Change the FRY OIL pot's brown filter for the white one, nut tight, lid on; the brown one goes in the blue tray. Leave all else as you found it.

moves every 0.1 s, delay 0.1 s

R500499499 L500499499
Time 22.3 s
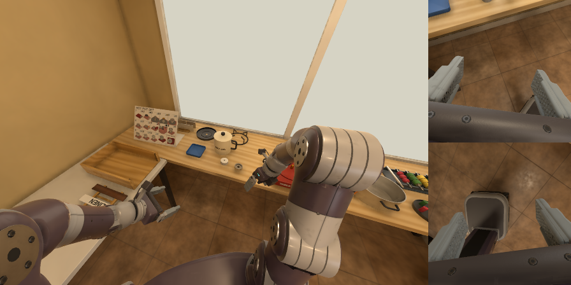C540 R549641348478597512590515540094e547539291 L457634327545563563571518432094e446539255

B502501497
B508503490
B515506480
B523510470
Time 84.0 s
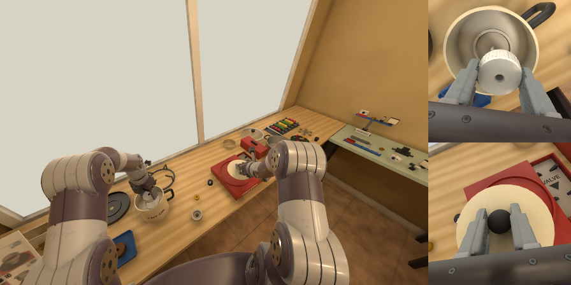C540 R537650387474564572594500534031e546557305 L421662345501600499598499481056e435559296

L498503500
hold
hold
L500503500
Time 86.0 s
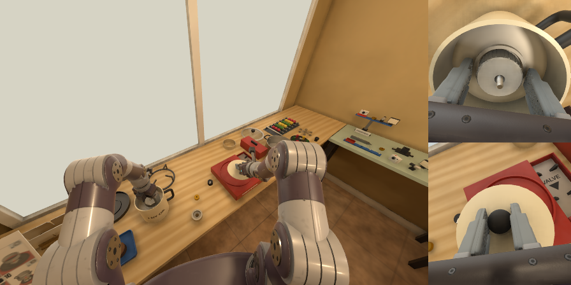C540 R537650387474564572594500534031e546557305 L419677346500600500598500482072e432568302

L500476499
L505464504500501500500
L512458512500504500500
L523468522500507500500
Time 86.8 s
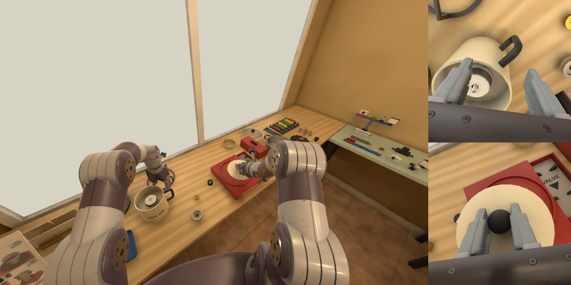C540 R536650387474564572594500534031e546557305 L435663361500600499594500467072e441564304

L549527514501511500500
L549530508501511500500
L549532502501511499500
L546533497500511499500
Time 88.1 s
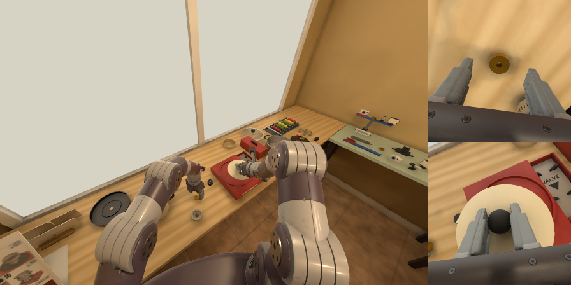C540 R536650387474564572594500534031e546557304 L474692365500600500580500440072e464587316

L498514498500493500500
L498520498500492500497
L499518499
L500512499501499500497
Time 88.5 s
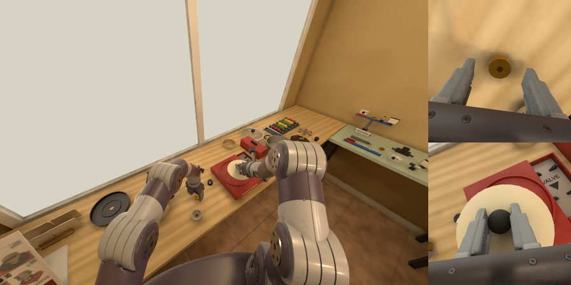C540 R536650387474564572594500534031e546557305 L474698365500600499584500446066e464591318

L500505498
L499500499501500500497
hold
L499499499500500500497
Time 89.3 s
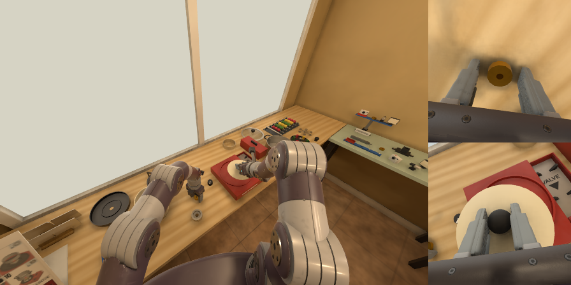C540 R536650387474564572594500534031e546557304 L474701365500600500585500447054e464593318

L499499499500500500460
L499499499500500500470
hold
L499491499
L499478499
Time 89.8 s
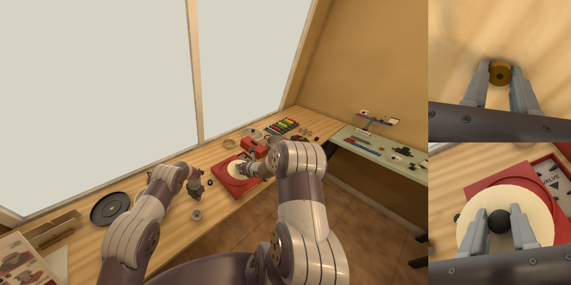C540 R536650387474564572594500534031e546557304 L474701365500600500585500447030e464593318

L494464498500498499500
L487454495500497500500
L479451492500495500500
L472453489499492500500
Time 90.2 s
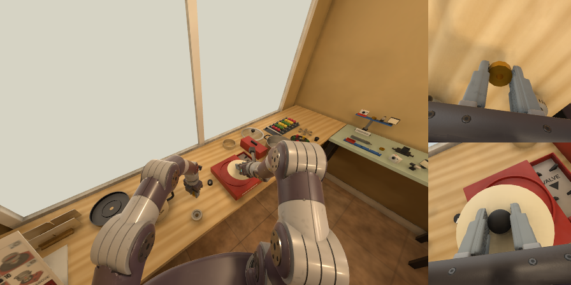C540 R536650387474564572594500534031e546557304 L471688364500600500586500449030e462582314

L465459487499489500500
L459465486499487500500
L455470485499486501500
L452475483499485501500
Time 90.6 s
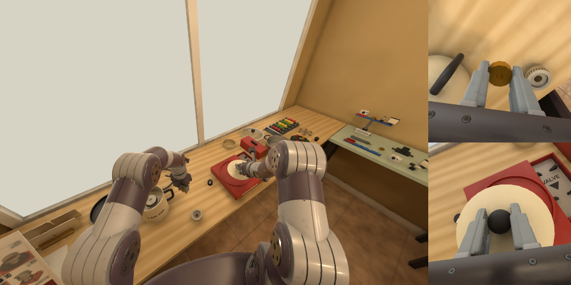C540 R536650387474564572594500534031e546557305 L457670360501600501593499463030e453568306

L450482482500483500500
L448489482500482500500
L449497482499483501500
L453506483499485501500
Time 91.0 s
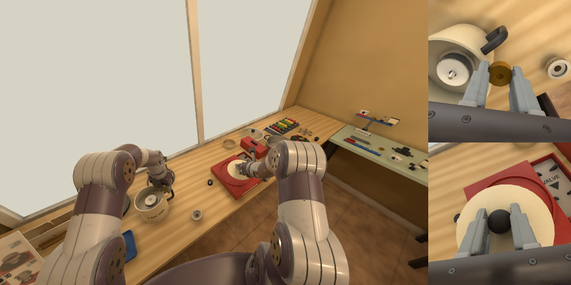C540 R536650387474564572594500534031e546557305 L436662353501600501599499486030e443560299

L461511486499488501500
L472513490500492501500
L484511494500495501500
hold
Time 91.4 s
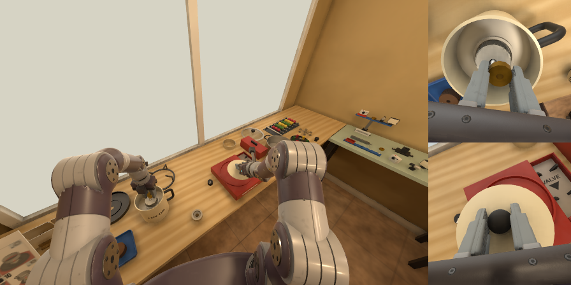C540 R537650387474564572594500534031e546557305 L420666347500600500600500504030e435561298

L499501498
hold
hold
L500500499
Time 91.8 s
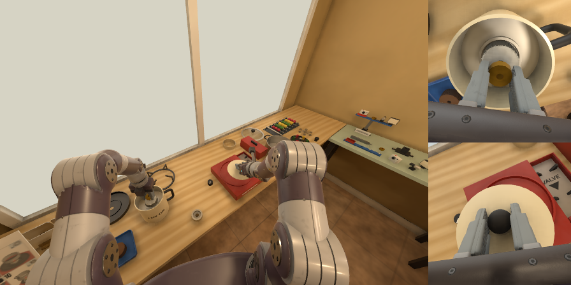C540 R537650387474564572594500534031e546557305 L418668346500600500600500506030e434562298

L500502499
L501503499
L501504499
L500505499
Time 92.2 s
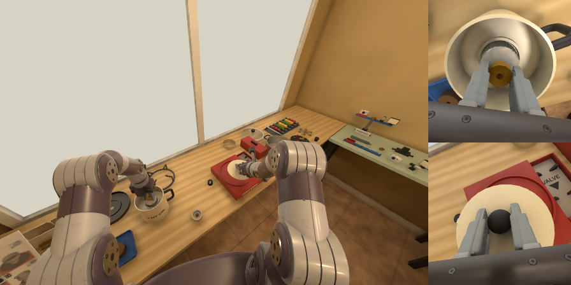C540 R537650387474564572594500534031e546557305 L419669346500600500600500506030e434563299

L500506499
hold
hold
L500500499
hold
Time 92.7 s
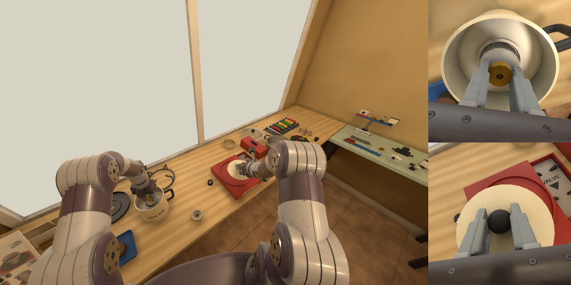C540 R537650387474564572594500534031e546557305 L419671346500600500600500506030e433564300

L500500499500506500500
L500500499500517500500
L500500499501531500500
L500500499501545499500
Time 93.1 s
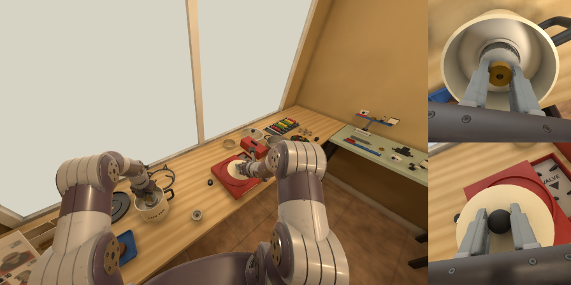C540 R537650387474564572594500534031e546557305 L419671346500600500599500488030e433564300

L500500499500553499500
L500500499500555500500
L501500499500555499500
L501500499500555499500
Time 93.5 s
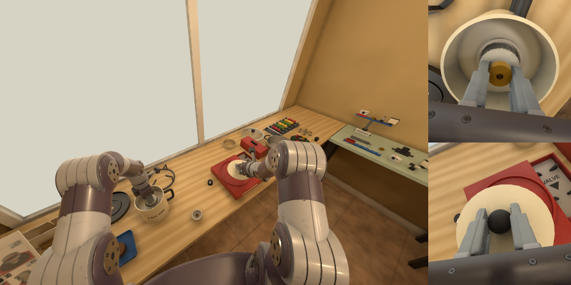C540 R537650387474564572594500534031e546557305 L418671346500600500562500422030e433564300

L501500498500556499500
L501500498500556499500
L501500498500555499500
L501500498499555499500
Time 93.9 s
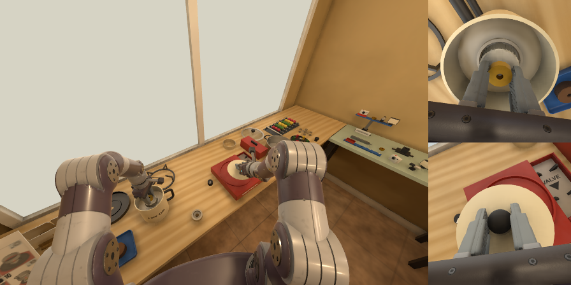C540 R537650387474564572594500534031e546557304 L418671346500600501484500401030e433564299

L501500497499555500500
L501500497500555500500
L501500497499556499500
L501501497499556500500
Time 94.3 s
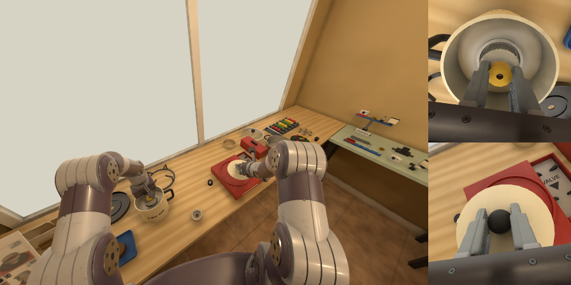C540 R537650387474564572594500534031e546557304 L418671346500600501416500445030e433564299

L500501497499555500500
L500500497499555500500
L499500497500555500500
L499500497500555500500
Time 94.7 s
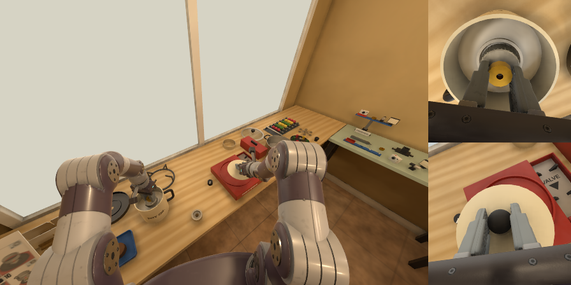C540 R536650387474564572594500534031e546557304 L419671346500600500403500525030e433564299

L499501497500556500500
L499501498499556500500
L498501498499555500500
L498500498500555500500
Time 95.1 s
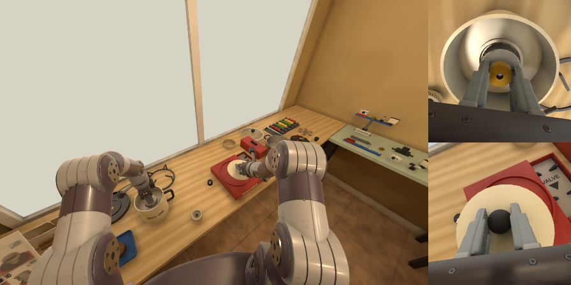C540 R536650387474564572594500534031e546557305 L419671346500600500445500583030e433564300

L498501499500555500500
L499500499500555500500
L499501499500556500500
L499500500500556500500
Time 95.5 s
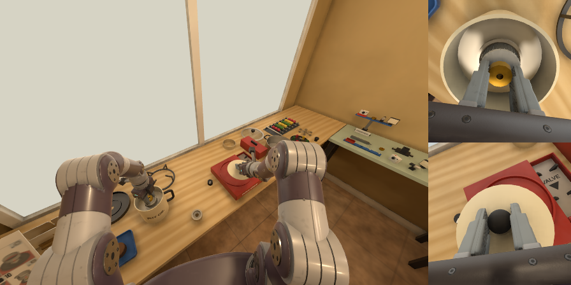C540 R536650387474564572594500534031e546557305 L419671346500600500534500594030e433564300

L499500500500549500500
L499500500500538500500
L499500500500524500500
L499500500500510500500
